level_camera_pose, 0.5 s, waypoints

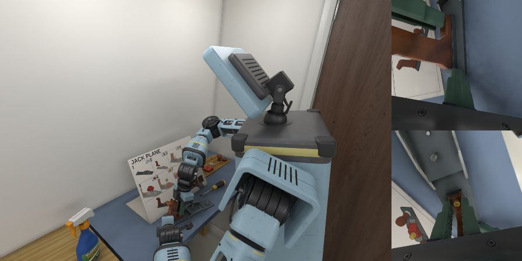R -34 719 807, -11 99 -8, 51 -1 -86, 15. L -87 739 731, -15 57 80, 11 82 -57, 0. Base. Camera 760, 2 36 93, 100 -6 0
R492680452489599492551499414015 L478685433485557580511582443000 B500500500

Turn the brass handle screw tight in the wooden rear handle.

R491680451486598487571501429015 L478686433485558580511581443000
